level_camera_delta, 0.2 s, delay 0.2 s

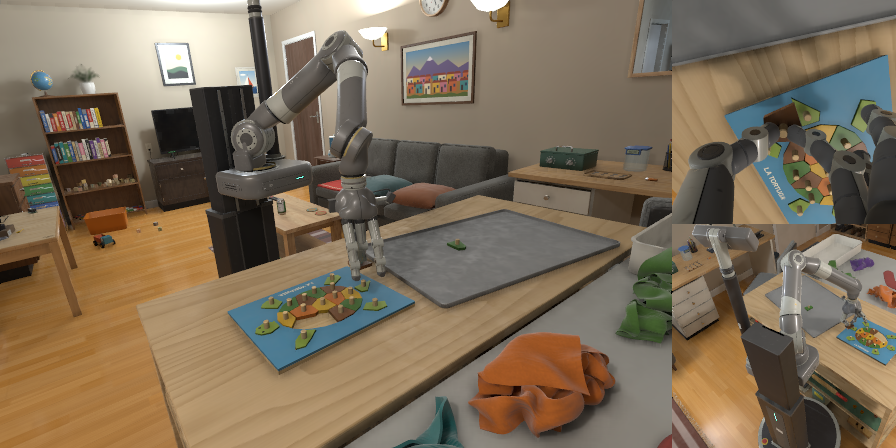R 26 388 890, 0 100 1, 20 1 -98, 7, tips 0 -17 175, 30 95 176, 0 13 178, -30 98 175. Base. Camera 476, -2 32 95, 100 8 0

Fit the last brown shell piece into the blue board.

R437500409499431499493t500510496i500500500m500486494r500500500 B500500500
